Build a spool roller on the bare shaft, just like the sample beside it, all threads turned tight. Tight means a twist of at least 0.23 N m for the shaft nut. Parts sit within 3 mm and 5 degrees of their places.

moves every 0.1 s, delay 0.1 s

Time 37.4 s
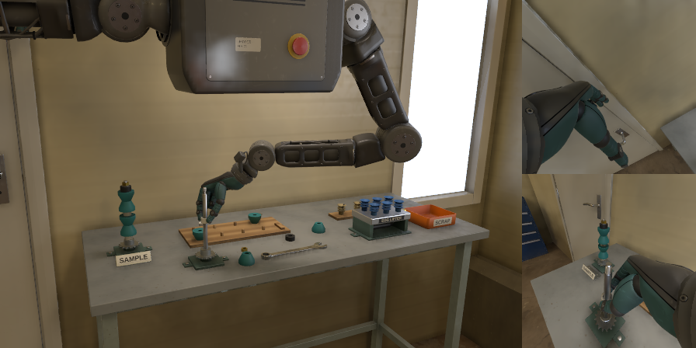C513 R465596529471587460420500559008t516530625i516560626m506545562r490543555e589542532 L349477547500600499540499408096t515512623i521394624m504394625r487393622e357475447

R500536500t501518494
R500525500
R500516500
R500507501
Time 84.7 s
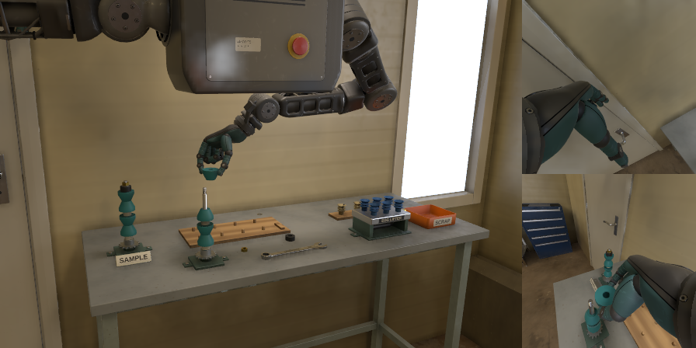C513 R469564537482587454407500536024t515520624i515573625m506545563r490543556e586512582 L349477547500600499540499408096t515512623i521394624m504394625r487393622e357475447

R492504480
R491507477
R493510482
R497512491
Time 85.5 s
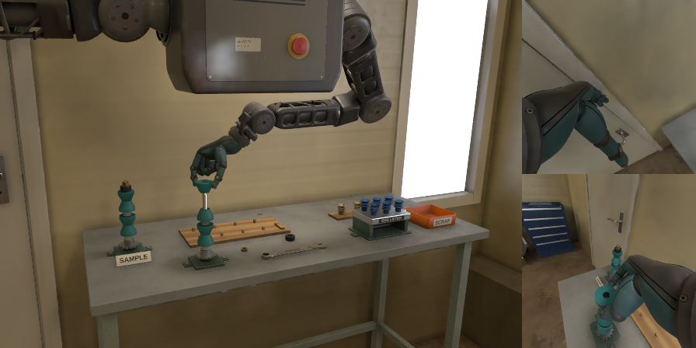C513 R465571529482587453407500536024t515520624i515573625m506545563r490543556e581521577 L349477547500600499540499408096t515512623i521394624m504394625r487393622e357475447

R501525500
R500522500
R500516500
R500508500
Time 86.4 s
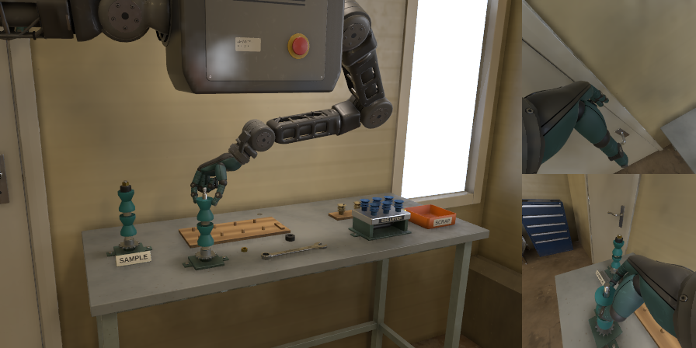C513 R465581529482587454407500536024t515520624i515573625m506545563r490543556e581524575 L349477547500600499540499408096t515512623i521394624m504394625r487393622e357475447

R500501500t499497500i500503500
Rt500495500i501505500
Rt500491500i500510500m500499505r500498504
Rt500493500i500507500m500500506r500497506
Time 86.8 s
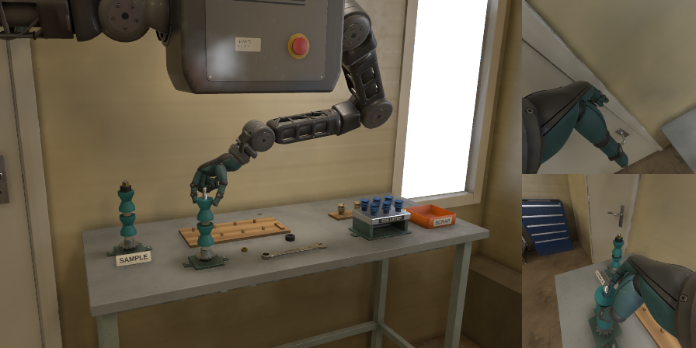C513 R465582529482587454407500536029t515516624i515576625m506545563r490543556e581524575 L349477547500600499540499408096t515512623i521394624m504394625r487393622e357475447

Rt500496500m500501507r500497507
Rm500500506r500499506
Rm500499505r500500504
Rr500501503
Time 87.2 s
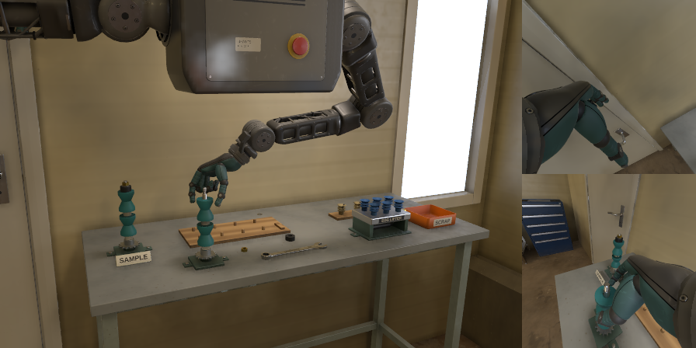C513 R465582529482587454407500536039t515510624i515583625m506545571r490539563e581524575 L349477547500600499540499408096t515512623i521394624m504394625r487393622e357475447

Rm500500502
R502499502500501500500
R508498511500504500500e511492501
R517497521500508500500
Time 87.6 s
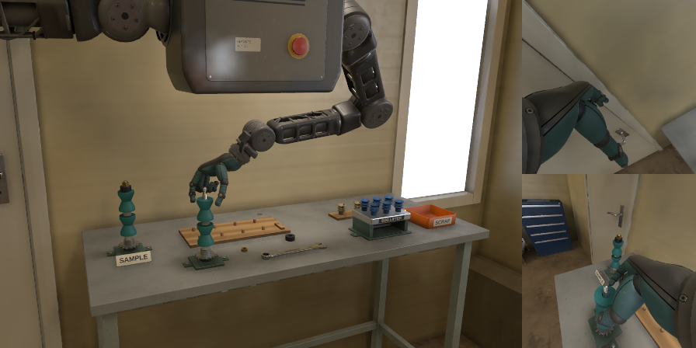C513 R466581529481587454407500537039t515510624i515583625m506544574r490540566e581524575 L349477547500600499540499408096t515512623i521394624m504394625r487393622e357475447

R529501529500512500500
R539507532500515500500
R545512531500517500500
R546515530500517500500
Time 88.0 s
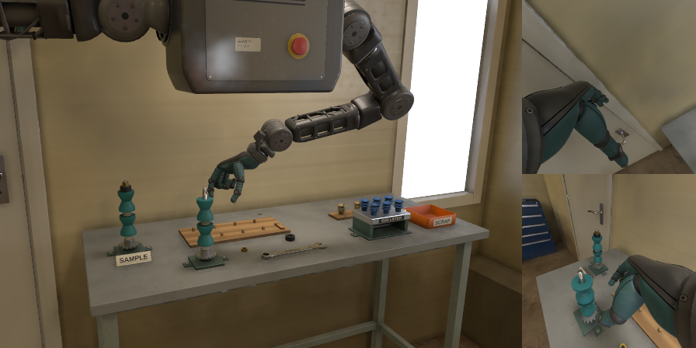C513 R478583541473587458415500553039t515510624i515583625m506544574r490540566e595517571 L349477547501600499540499408096t515512623i521394624m504394625r487393622e357475448

R545517527500516500500
R545519527500516500500
R546521525500517500500e525479479
R546523524500517500500
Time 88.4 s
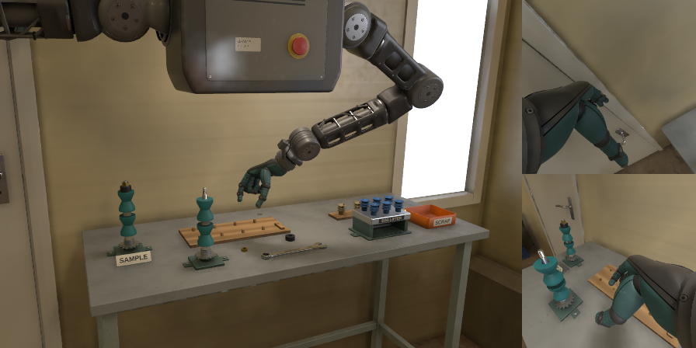C513 R496590553464586465430500571039t515510624i515583625m506544574r490540566e610508561 L349477547501600499540499408096t515512623i521394624m504394625r487393622e357475448

R545523523500517500500
R545525522500517500500
R544526522500516500500
R544527521501516500500
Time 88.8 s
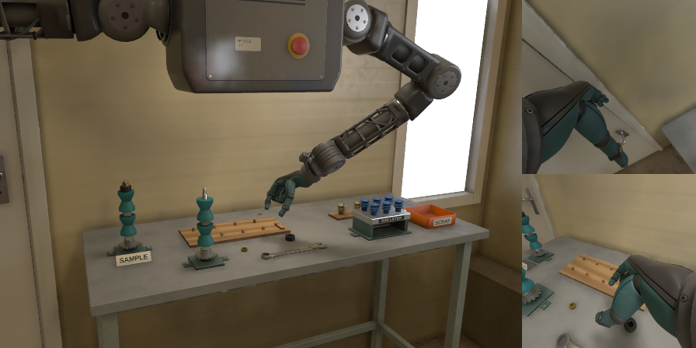C513 R514600562457586474449501586039t515510624i515583625m506544574r490540566e618502552 L349477547501600499540499408096t515512623i521394624m504394625r487393622e357475448

R542528520501517500500e505501486
R540530517500517500500
R531528515500514500500
R522524509500511500500
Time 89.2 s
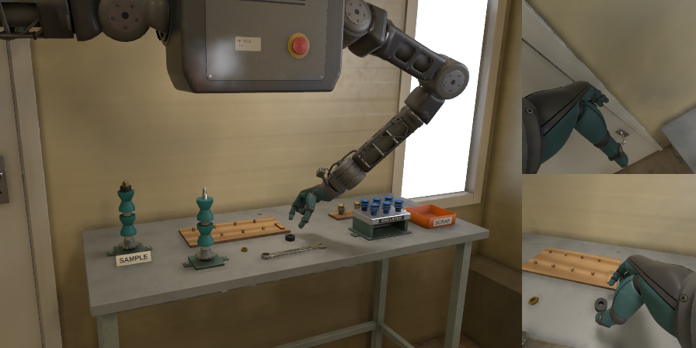C513 R531611571452587484469500595039t515510624i515583625m506544574r490540566e620502546 L349477547501600499540499408096t515512623i521394624m504394625r487393622e357475448

R511515504
hold
hold
hold
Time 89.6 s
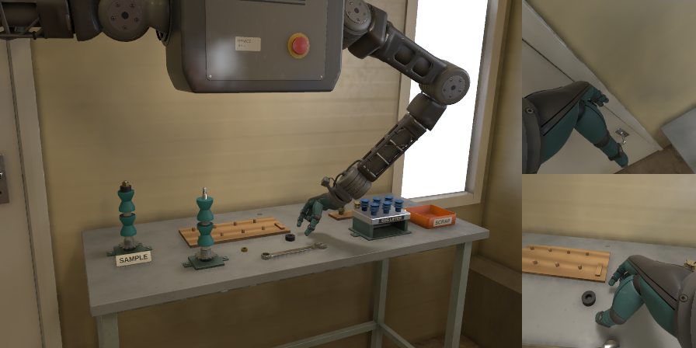C513 R535617573451587488476500597039t515510624i515583625m506544574r490540566e620505543 L349477547500600499540499408096t515512623i521394624m504394625r487393622e357475448

R490504498500501500500t500505500i500494500
R482508496
R478511495t500505500
R482511495t500504500i500496500
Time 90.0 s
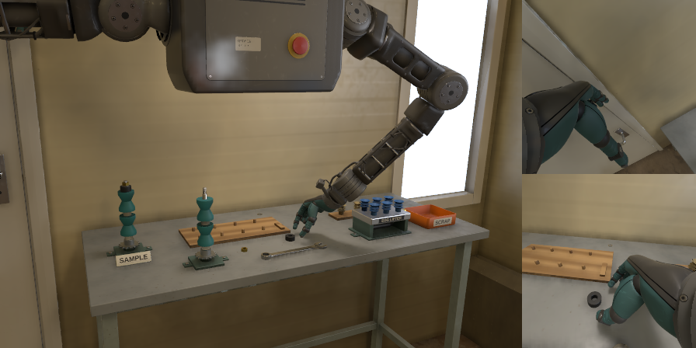C513 R530619572451586488477500597032t515514624i515578625m506544574r490540566e618508542 L349477547500600499540499408096t515512623i521394624m504394625r487393622e357475448

R487509497t500504500
R490507498t500501500i500499500
R495504499t500507499i500493499m500500499r500500499
Rt500502500i500498500m500499500r500499500
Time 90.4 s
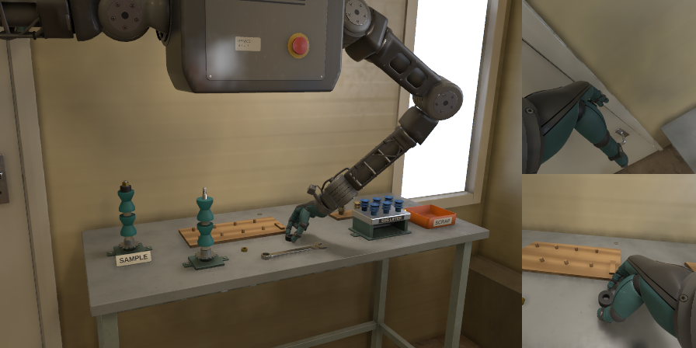C513 R525622570451586488477500597028t515517624i515575625m506544574r490540566e615515540 L349477547500600499540499408096t515512623i521394624m504394625r487393622e357475448

Rt501509499i501491499m500500498r500500498
Rt500498501i500504501m500500501r500500501
Rt500503501i500497501
Rt499502501i499498501r500500501
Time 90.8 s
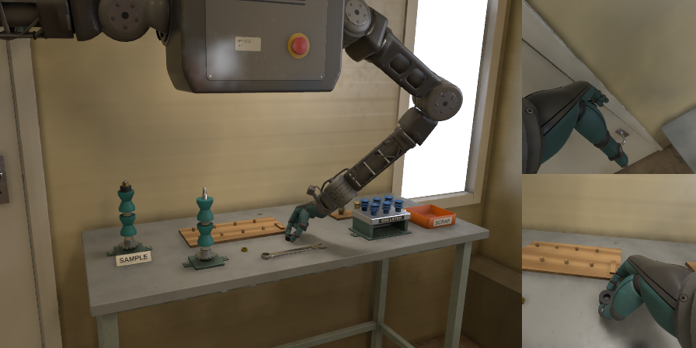C513 R525622570451587488477500597021t516522624i516572625m506543573r490540565e615515540 L349477547500600499540499408096t515512623i521394624m504394625r487393622e357475448

Rt500505500
Rt500506500i500494500
Rt499506500i500493500
Rt499502499i500497499
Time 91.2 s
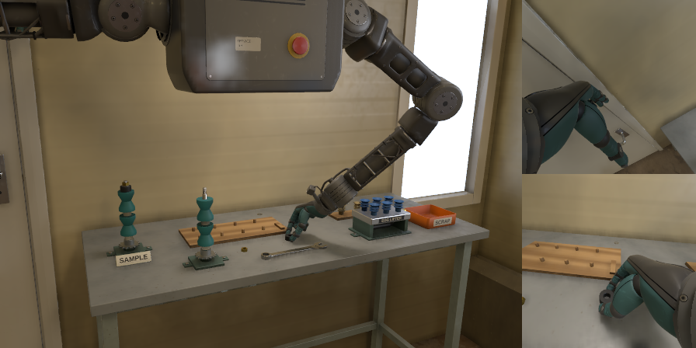C513 R525622570451587488477500597015t516526625i515568626m506543574r490540566e615515540 L349477547500600499540499408096t515512623i521394624m504394625r487393622e357475448

Rt500508498i501492498m500500499r500500499
R500501500t501515496i502486496m500500497r500500497
R499499500t502519494i503483494
R499492499m500500497r500500497
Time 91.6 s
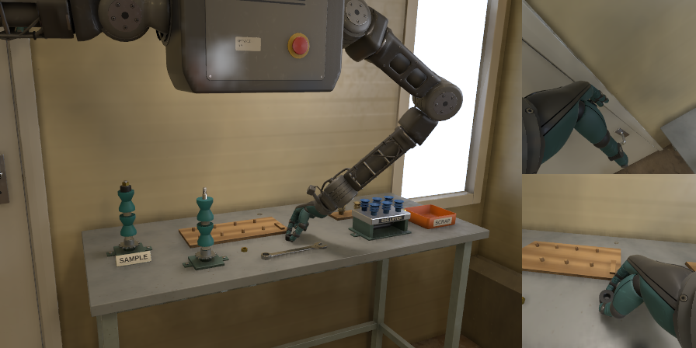C513 R525622570451587488477500597014t515526625i515565626m506544573r490540564e615515540 L349477547500600499540499408096t515512623i521394624m504394625r487393622e357475448

R496482497t501519494i502482494m500500497r500500497
R490472490t501516496i502485496m500500497
R481465482500501500500t500510498i501490498m500500497r500500497
R473462476500502500500t500508498i501491498m500500497r500501497e503493506
